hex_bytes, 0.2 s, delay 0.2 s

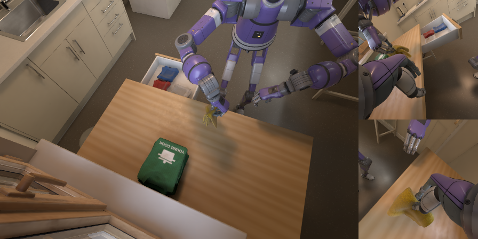R 121 848 461, -25 97 9, 90 26 -34, 5, tips 15 30 125, 21 49 125, 4 51 127, -13 48 122. L 373 883 523, -1 100 0, 100 1 -8, 40, tips 15 -19 124, 21 -75 125, 4 -74 125, -13 -75 121. Base. Camera 1816, -7 90 44, 100 8 0

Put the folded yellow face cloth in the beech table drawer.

800800800800800800FEE8008008008008008008008008008008008008008008008008008009498008008008008008008008008008008008007396A47A2
